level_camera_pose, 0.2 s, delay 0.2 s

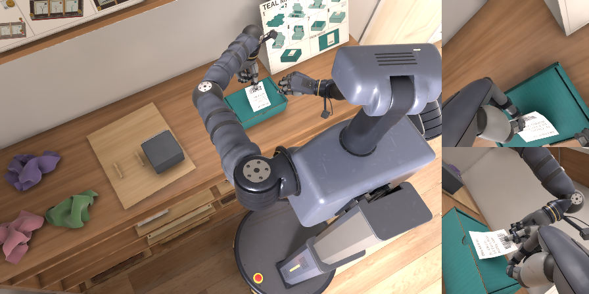R 216 1057 761, -57 75 33, -78 -62 9, 0, tips 14 38 125, 17 50 125, 7 43 73, -10 41 64, -21 40 58. L 114 1057 785, 30 73 -61, 49 -67 -56, 0, tips 16 -37 124, 18 -47 124, 6 -45 63, -10 -43 56, -22 -42 51. Base. Camera 1171, -1 90 44, 100 1 0
R554764440443575533422438509000t500500500i500500500m500500500r500500500l500500500 L528764446530573439549433444000t500500500i500500500m500500500r500500500l500500500 B500500500

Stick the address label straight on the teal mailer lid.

R554764440443575533422438509001t500503499i500501500l500500499 L527769448529573439550433444000t504487496i501504498l501501501
